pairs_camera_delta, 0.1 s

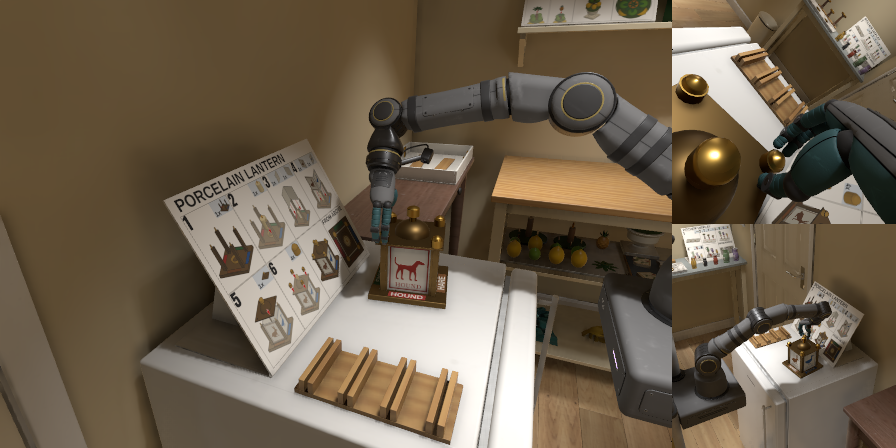R 88 17 772, 3 92 40, -28 39 -88, 29, tips 12 18 104, 18 60 106, 4 60 105. Base. Camera 459, -3 -92 -40

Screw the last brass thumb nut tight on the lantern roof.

position x=+1 y=+1 z=+0 rotation rx=-0.3 ry=-2.6 rz=-1.5 thumb thumb_x=+0 thumb_y=+0 thumb_z=+0 index index_x=+0 index_y=+0 index_z=+0 middle middle_x=+0 middle_y=+0 middle_z=+0
